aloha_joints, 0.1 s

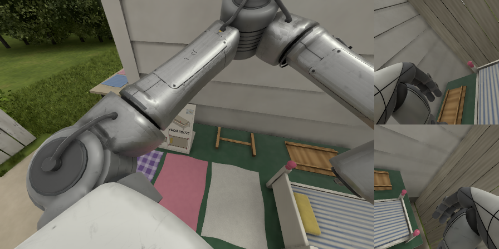R joints 122 118 -100 112 -92 78 -143, 460 -501 478, 0 0 -100, 94 -35 0, 59, tips 12 13 134, 25 89 136, 7 89 136, -11 89 131. L joints 112 24 -86 109 -132 74 -86, 527 -169 346, 35 -5 -94, -83 45 -33, 46, tips 13 -20 134, 25 -82 136, 6 -82 135, -11 -83 131. Torso joints 752. Base. Head 42 44. Camera 115 52 694, 53 48 -70, 67 -74 0
[1.954, 0.411, -1.503, 1.910, -2.296, 1.289, -1.507, 0.45, 0.013, -0.020, 0.134, 0.025, -0.082, 0.136, 0.006, -0.082, 0.135, -0.011, -0.083, 0.131, 2.122, 2.064, -1.738, 1.955, -1.613, 1.363, -2.489, 0.57, 0.012, 0.013, 0.134, 0.025, 0.089, 0.136, 0.007, 0.089, 0.136, -0.011, 0.089, 0.131, 0.752, 0.000, 0.000, 0.000, 0.734, 0.769]

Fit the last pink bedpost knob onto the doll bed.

[1.952, 0.485, -1.526, 1.966, -2.252, 1.371, -1.459, 0.45, 0.013, -0.020, 0.135, 0.025, -0.082, 0.136, 0.006, -0.083, 0.135, -0.011, -0.083, 0.131, 2.122, 2.064, -1.738, 1.955, -1.614, 1.363, -2.489, 0.57, 0.013, 0.013, 0.134, 0.025, 0.089, 0.136, 0.007, 0.089, 0.136, -0.011, 0.089, 0.131, 0.752, 0.000, 0.000, 0.000, 0.734, 0.769]
